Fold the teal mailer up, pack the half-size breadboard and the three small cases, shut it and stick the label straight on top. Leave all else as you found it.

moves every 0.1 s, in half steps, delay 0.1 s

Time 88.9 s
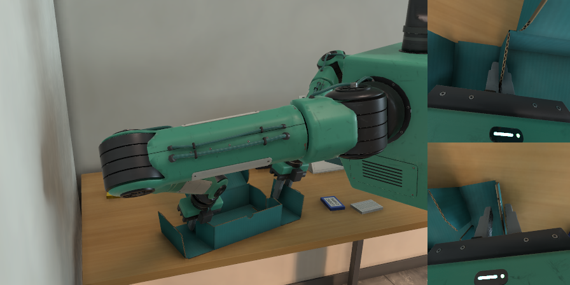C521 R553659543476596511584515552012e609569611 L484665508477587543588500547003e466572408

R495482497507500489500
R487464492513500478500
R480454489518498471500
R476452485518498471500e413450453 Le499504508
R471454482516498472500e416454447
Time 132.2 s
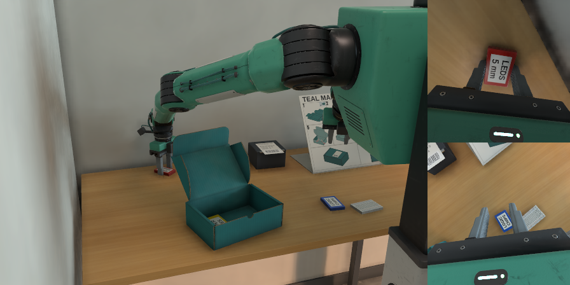C521 R597616551510585552598500481036e663549577 L454667609500600500552500585044e477570528

L502454498
L502426498e476456489
L502406498
L503400495
L503422495
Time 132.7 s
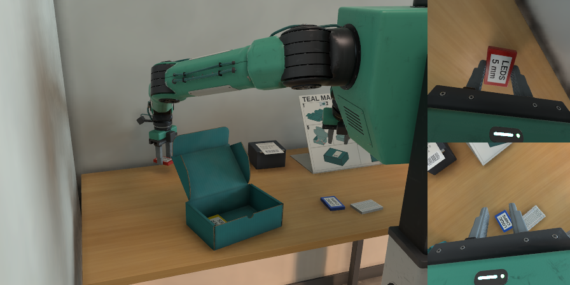C521 R597616551510585552598500481036e663549577 L454654609500600500552500585044e470561524

L502460498
hold
hold
hold
L516464472500504502500
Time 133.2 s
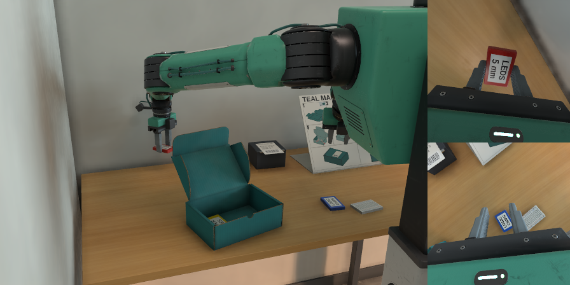C521 R597616551510585552598500481036e663549577 L454644609500600500552500585044e468557522

L529430444500508502500
L533412429502510500500e450450426
L535412429500510498500
L535414433498510498500
L535416435498512498500
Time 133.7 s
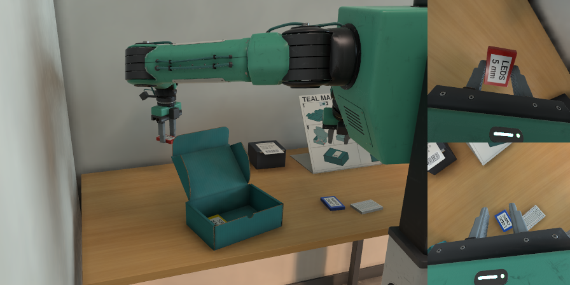C521 R597616550510584553598500481036e663549577 L460629597499600501558500582044e458547506

L535418431498512500500
L536422426500510500500
L541434418500510500500
L546452409498510498500
L549472402498510498500
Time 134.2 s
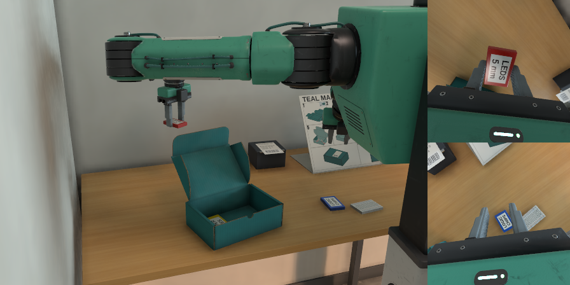C521 R597616551510585552598500481036e664549577 L469609579499600501566500575044e451541487

L551486400498510498500
L551496400498510500500
L551498400498510500500
L551502400500510498500
L551510400500512498500
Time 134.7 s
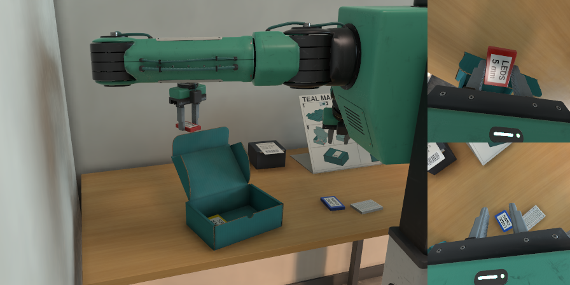C521 R597616551510585552598500481036e664549577 L482606555499600500572500569044e449539467

L549528402500512498500
L546544409498510500500
Re502500500 L542560420498510500500e504502459
L540570426500510498500
L537572432500510498500
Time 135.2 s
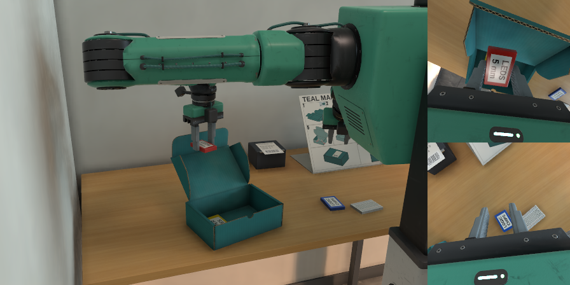C521 R597616551510585552598500481036e664549577 L493615531499600500579501562044e450538451

L537574428500510500500
L535574433500510500500
L534578439500510500500
L526588452500508500500
L519596465
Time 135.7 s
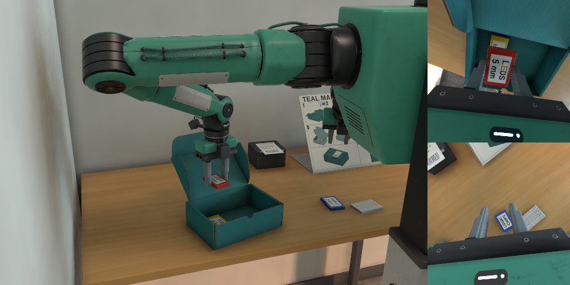C521 R597616551510585552598500481036e664549577 L502636514499600500584501554044e450538450

L510602483500502498500
L505598493
L502572498
L502540498
L502516498
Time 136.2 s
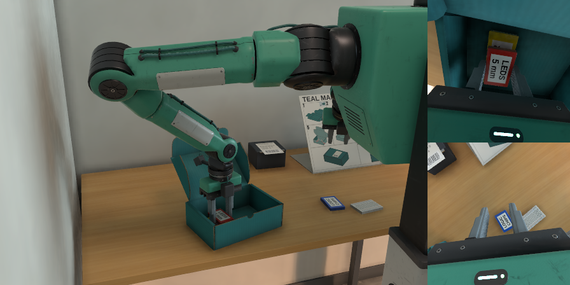C521 R597616551510585552598500481036e664549577 L504661509500600499585500552044e449545465

L502506498500500502515
hold
L502500500
hold
hold
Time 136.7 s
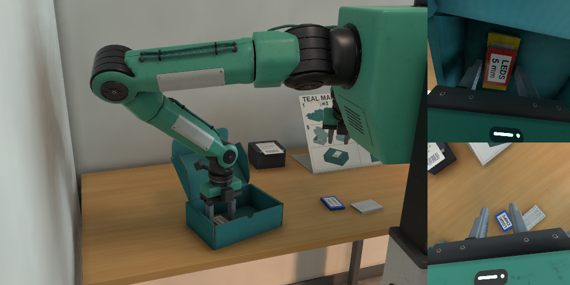C521 R597616551510585552598500481036e664549577 L504663509500600500585500552059e449546467

hold
hold
hold
L499498496
hold
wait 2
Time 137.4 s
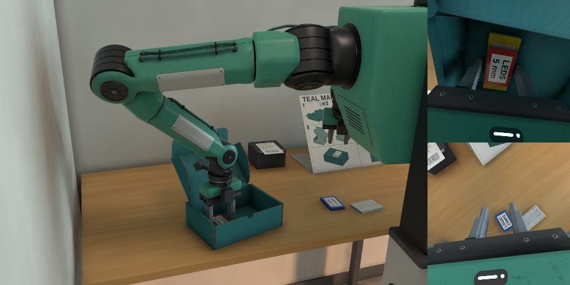C521 R597616551510585552598500481036e664549577 L504663509500600500585500552059e449546467

L502456498
L504416499
L509398505
L514402514
L525414535
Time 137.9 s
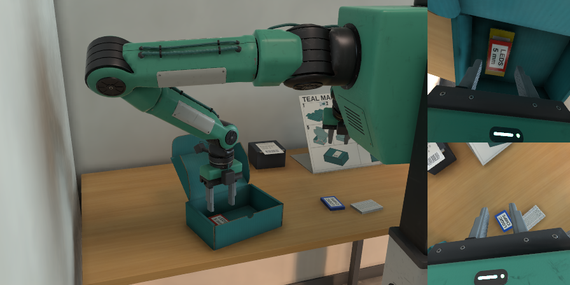C521 R597616550510584553598500481036e664549577 L505648510500600500585500552059e449541458

L538428553
L545438566500502500500
L548442570
L548444568
L549444566e504506590
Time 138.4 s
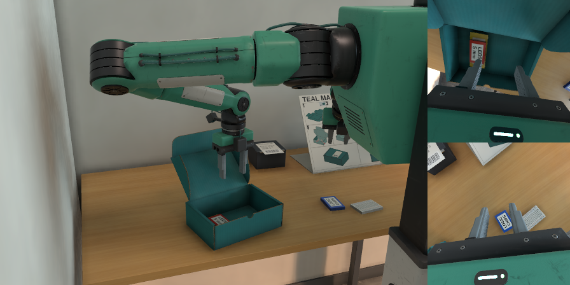C521 R597616551510585552598500481036e664549577 L514630525500600500585500552059e449542466

L550446568e509498596
L548446570
L548446568
L545448564
L529468538
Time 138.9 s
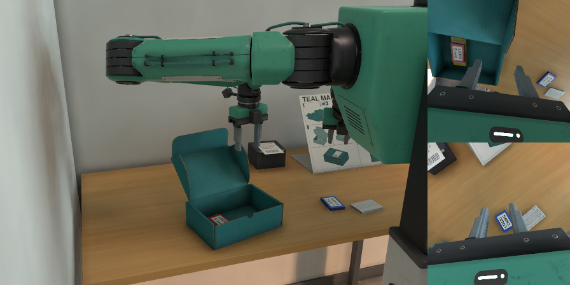C521 R597616551510585552598500481036e664549577 L527616544500600500585500552059e451543489

L512488513
hold
hold
L504498497
L504498499
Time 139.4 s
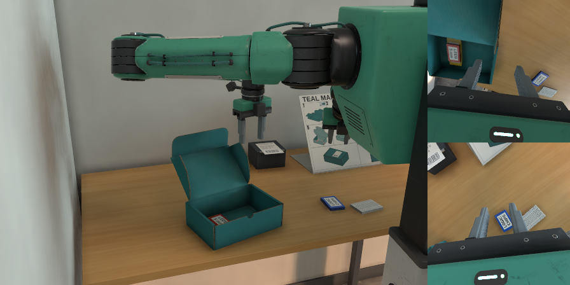C521 R597616550510584553598500481036e663549577 L529613547500600500585500552059e453542495

L504498499
L504498499
hold
hold
hold
B499500503
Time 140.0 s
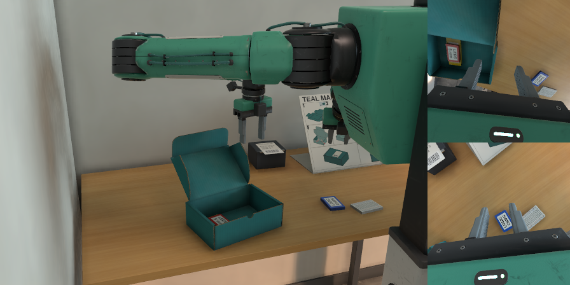C521 R597616551510585552598500481036e663549577 L530613547500600500585500552059e453542496

B495500515
B489500531
B483499547
B479499559
B476499568
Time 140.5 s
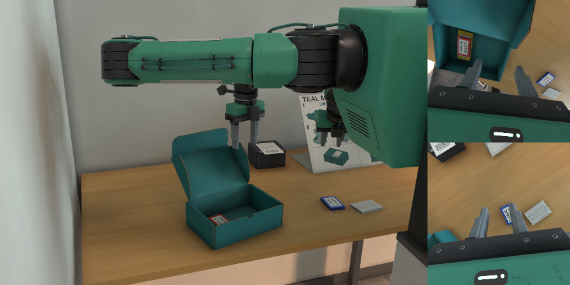C521 R588616544505585553600500491036e654549576 L521613533500600500580500561059e451542479

L504498499 B475499571
B475499571
B477499567
B480499558
B485499544
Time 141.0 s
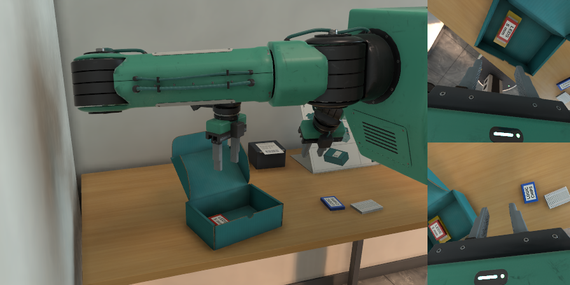C521 R569616522492584553599500516036e625549570 L507613496500600500562500578059e452542426

B490500528
B496500512
hold
hold
hold
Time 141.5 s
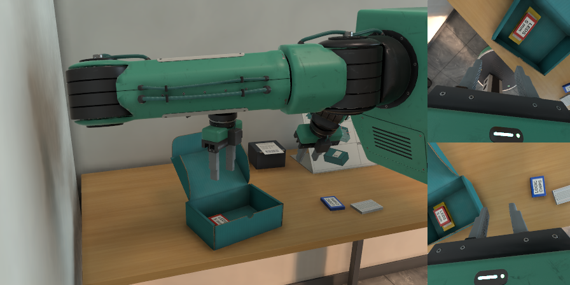C521 R565616516488585552597500523036e616549567 L505613486500600500557500582059e456542408

hold
hold
hold
hold
hold
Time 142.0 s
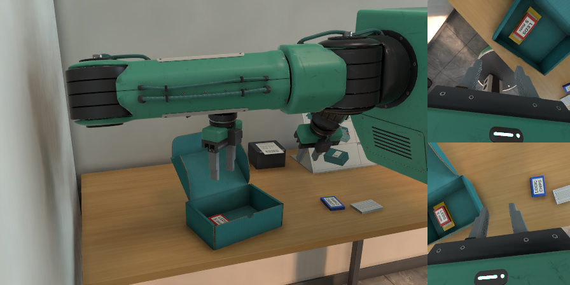C521 R565616516488585552597500523036e615549567 L505613485500600500557500582059e456542408

hold
R505496503500496500540
R515482532497480492540
R527466567492462487533
R536458586490450483500
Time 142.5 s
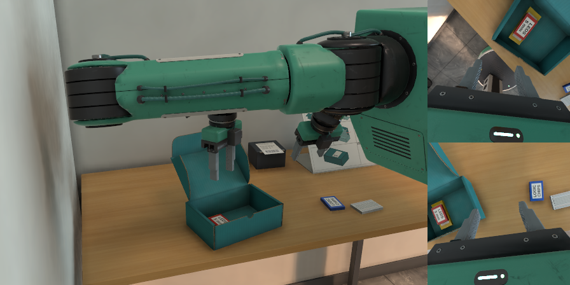C521 R566614520486586550595497532080e619547569 L505613485500600500557500582059e456542408

R544460585490448483500
R555466575492450483500e640436531
R567476565492450483500e646446520
R582490551492448483500e651460510
R592506540492448483500
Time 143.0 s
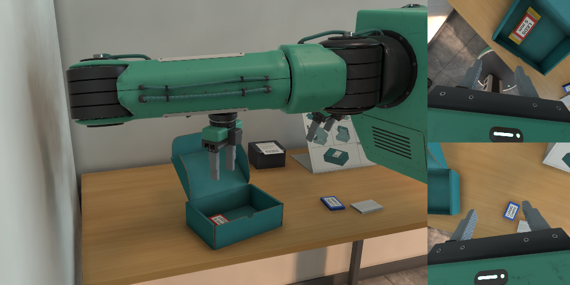C521 R580606540480592534569489571081e655529579 L505613486500600500557500582059e456542407

R594530525491448481500
R588552512491450481500
R574572496491450481500
R563582485491450481500e538526495
R556588480491448481500e518528498
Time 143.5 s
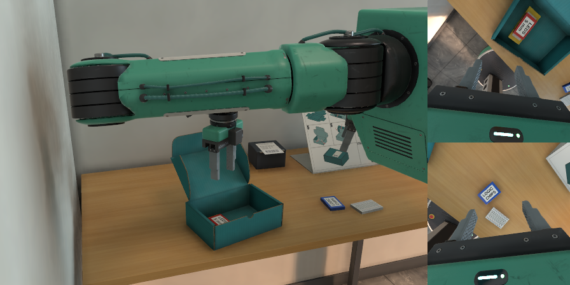C521 R601618544483597517528488595081e685530578 L505613486500600500557500582059e456542407

R556590480491448481500e520546497
R556590478490450483500e524558495
R558590478490450483500e525570491
R558590480492448483500e523572489
R554584483492452483500e515562490
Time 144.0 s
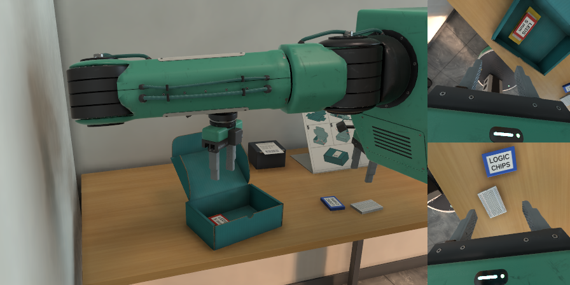C521 R615642539494600503480496598081e691543577 L505613486500600500557500582059e456542408

R535552487494470489500e507536495
R513516494
hold
hold
hold
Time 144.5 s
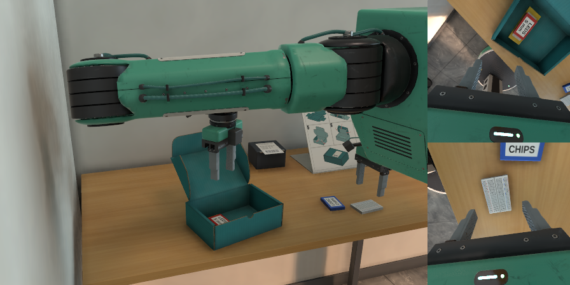C521 R621651538500600500463500593081e694551575 L505613486500600500557500582059e456542408

hold
R497546494
R493586491500502500500e473566496
R497578492e483566490
R500542498e501542490
R502518500
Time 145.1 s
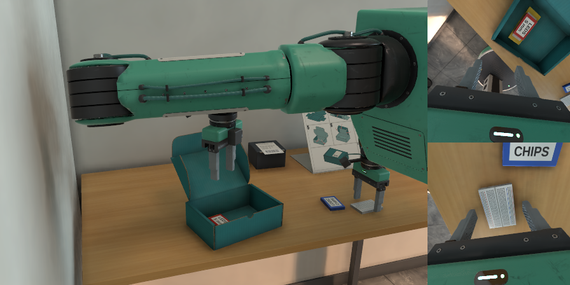C521 R619664537500600499464501593081e690561574 L505613486500600500557500582059e456542408

R502508498
R502502498
hold
hold
R500500500500500500460
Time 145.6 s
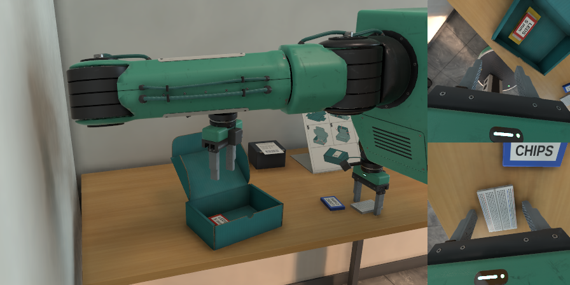C521 R620666537500600500464500593081e691563574 L505613486500600500557500582059e456542408

R500500500500500500460
R502498498500500500460
R502498498502500500460
R502496500502500500490
R502486498500500500490
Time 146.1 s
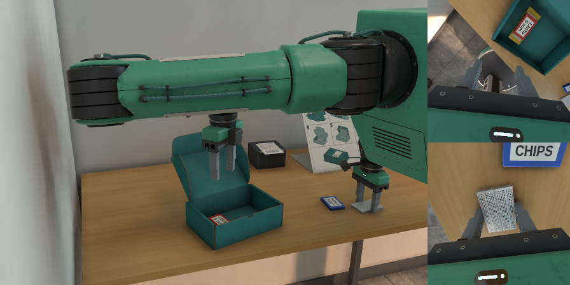C521 R620666537500600500464500593054e691563574 L505613486500600500557500582059e456542408

R500470498500500500490
R500442498
R502418500
R502406500
R500410498e517450504
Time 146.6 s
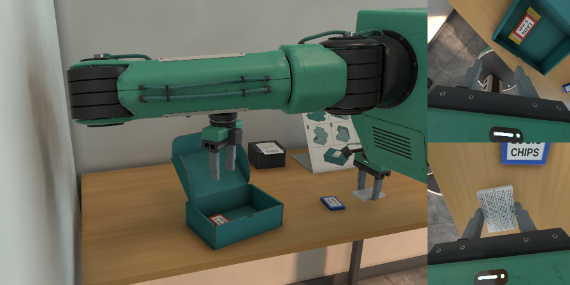C521 R620653537500600500464500593054e694558574 L505613486500600500557500582059e456542408

R500444498e509464505
R502478500e500484502
hold
hold
hold
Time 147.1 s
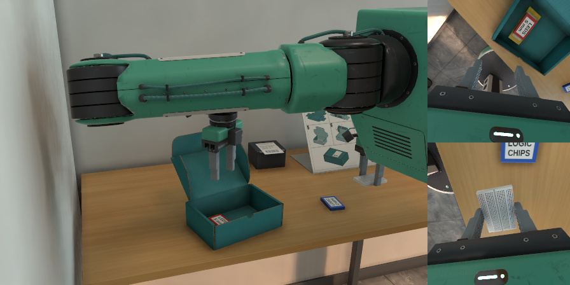C521 R620643537501600500464500593054e696551574 L505613486500600500557500582059e456542408

hold
R501500496
hold
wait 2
R456496492500520502500
R413494484500538502500
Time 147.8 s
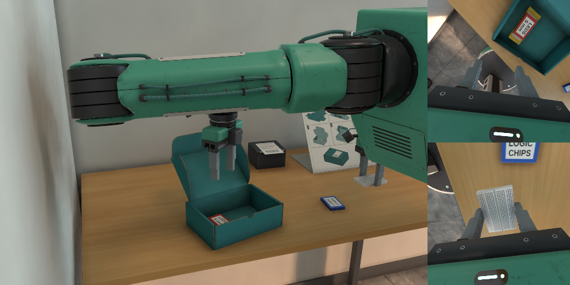C521 R620643536501600500464500593054e696551574 L505613486500600500557500582059e456542408

R388494477500546500500e384532522
R388494477500546500500e385530514
R390494479500546502500e390528505
R394492478500546502500e395528498
R394492478500546502500e398528492
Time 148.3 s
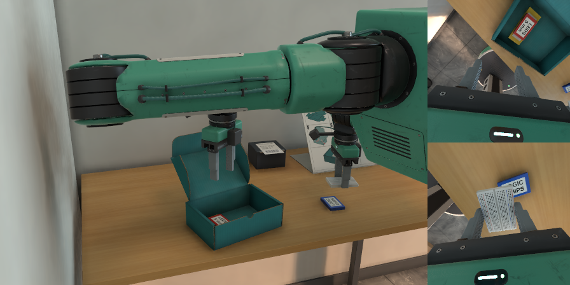C521 R593642532501600500501500600054e669558578 L505613486500600500557500582059e456542408

R394494478500546502500e399528486
R392494478500546502500e403524481
R392494480502546502500e402524475
R394492480502546502500e405522471
R394494480500546502500e409520466
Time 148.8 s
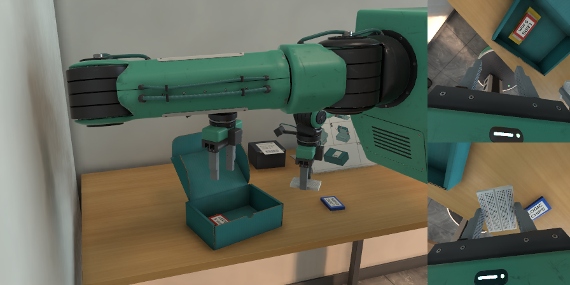C521 R565641526501600500542500591054e642565574 L505613486500600500557500582059e456542408

R394494478500546502500e412518462
R394494480500546502500e411516456
R394498480502546502500e410516450
R399510482502544502500e416520445
R421544485500532502500e436532446
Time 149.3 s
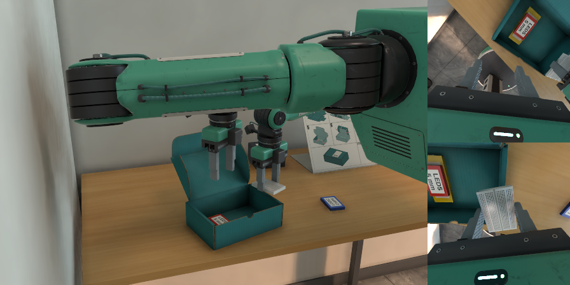C521 R537640521501600500576500565054e618570563 L505613486500600500557500582059e456542408

R448576491500518502500e459542451
R477600497e478550459
R496600499e491550465
R506578501
R506544501
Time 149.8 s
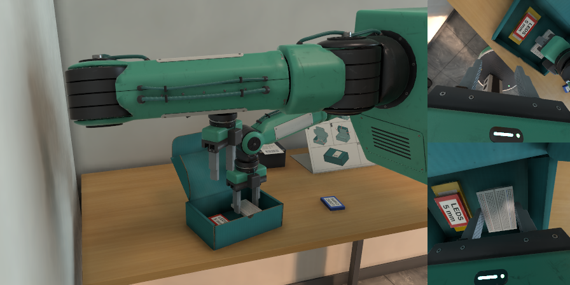C521 R523659518501600499586500552054e608580551 L505613486500600500557500582059e456542408

R504520501
R504508499500500502515
hold
hold
hold
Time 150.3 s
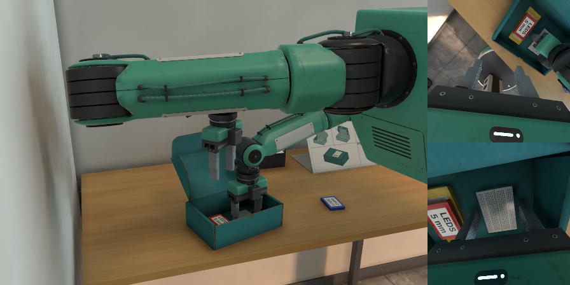C521 R524665518500600500585501552069e608584549 L505613486500600500557500582059e456542408

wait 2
R502458500
R504416501502500500507
R510392503500504500500e503446534
R525400507500506498500
R553420517500508498500
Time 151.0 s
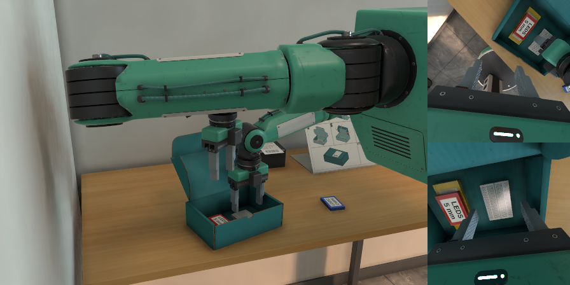C521 R524652518499600500586501551076e609577554 L505613486500600500557500582059e456542408

R578446524500510500500
R595468531500512500500
R601482533500512500500e585488547
R601492533500514500500e591490542
R601496533500514498500e592492536
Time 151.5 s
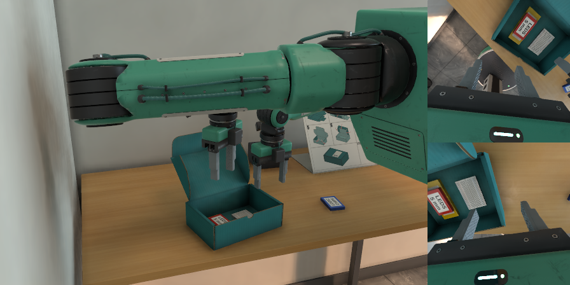C521 R544639525499600500590500543076e627571567 L505613486500600500557500582059e456542408

R603498532500512498500e597496531
R604502534500512500500e600496525
R603510532500512500500e601498518
R601518533500512498500e603500512
R597530529498512498500e598504505
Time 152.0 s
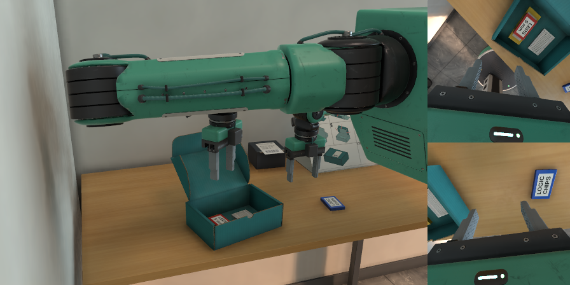C521 R569639534499600501595501533076e653569575 L505613486500600500557500582059e456542408

R593538530500512500500
R593546528500512500500
R584544527500510500500
R555530517500506498500
R523510505
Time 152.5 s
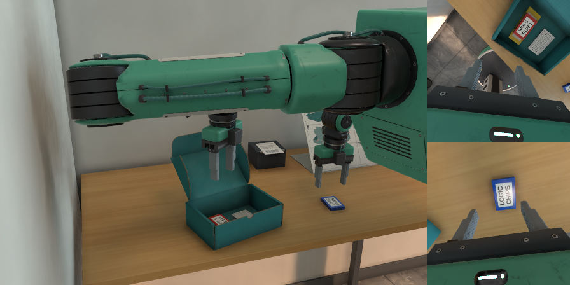C521 R593650542499600500597501522076e678571574 L505613486500600500557500582059e456542407

hold
hold
hold
hold
R496546499500504502500e487520494
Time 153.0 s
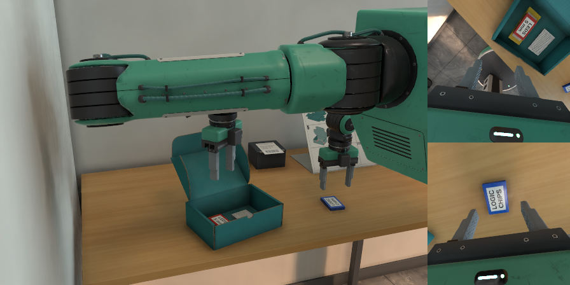C521 R595651543500600500598500521076e680572573 L505613486500600500557500582059e456542408

R492586499500506502500e478540487
R496578499500504500500
R500542498
R502518500
R502508500
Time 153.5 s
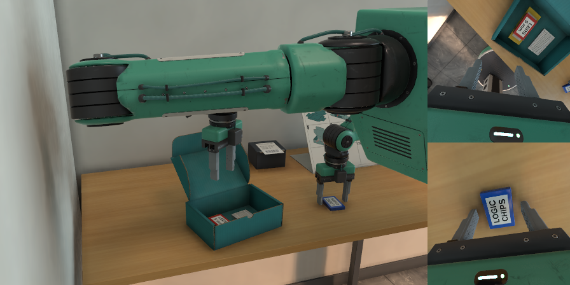C521 R594665543500600500598500519076e677578571 L505613486500600500557500582059e456542408

hold
R502500498
R502500498500500500460
R502500498500500500460
R502498500500500500460
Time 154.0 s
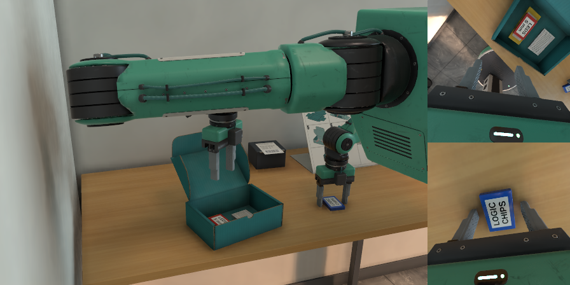C521 R594666543500600500598500519066e677579571 L505613486500600500557500582059e456542408

R502498500500500500460
R502496500500500500490
R502486498500500500490
R502470498500500500490
R500442500
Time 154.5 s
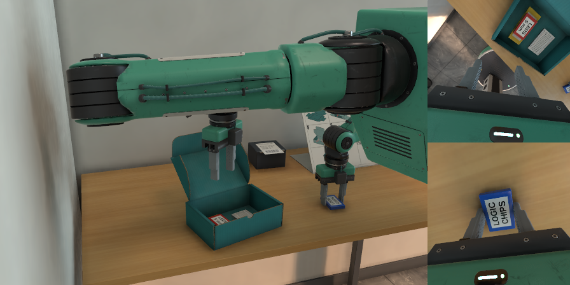C521 R594665543500600500598500519049e677578571 L505613486500600500557500582059e456542408

R500418502e508460515
R502406500e506452517
R502410498500502500500e504456516
R502444498
R502478500500500500500
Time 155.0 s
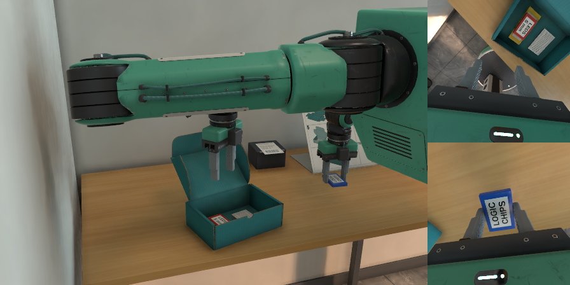C521 R594644543500600500598500518049e679569574 L505613486500600500557500582059e456542408

hold
hold
R460496485500494500500
R417494469500488500500
R394492462500484500500
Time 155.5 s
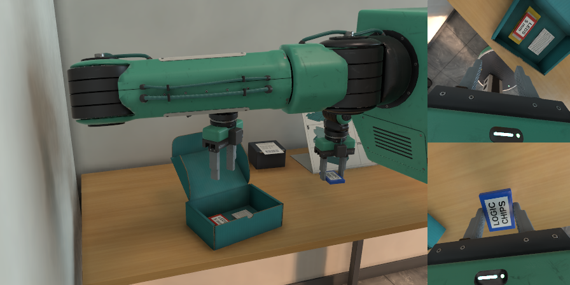C521 R589643541500600500598500521049e677568575 L505613486500600500557500582059e456542407

R394492462500484500500e384508496
R398492461500484502500e386502489
R400492463500484502500
R400492463500484502500
R400490463500484502500
